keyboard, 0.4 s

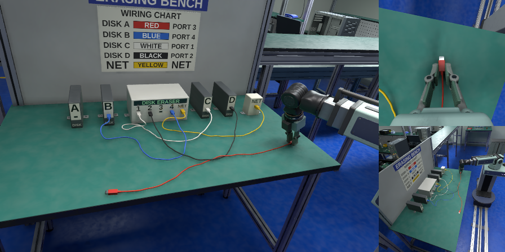R 477 544 896, 32 93 20, 53 0 -85, 14. Base. Camera 1364, 5 50 86, 100 -10 0

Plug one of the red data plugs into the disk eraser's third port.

> a9 r31 w8 q7 x14
